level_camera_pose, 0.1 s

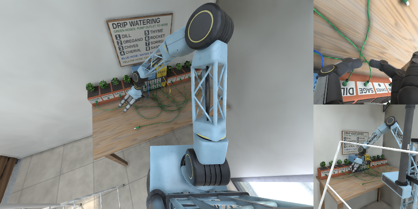R -196 720 549, -31 95 -8, -61 -27 -74, 16, tips 0 -21 158, 30 125 157, 0 19 160, -30 125 157. Base. Head -2 54. Camera 1605, 0 81 59, 100 0 0
R451680387469595492439473426016t500500500i500500500m500500500r500500500 B500500500 E500500

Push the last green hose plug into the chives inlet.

R454679376474596488460478411016
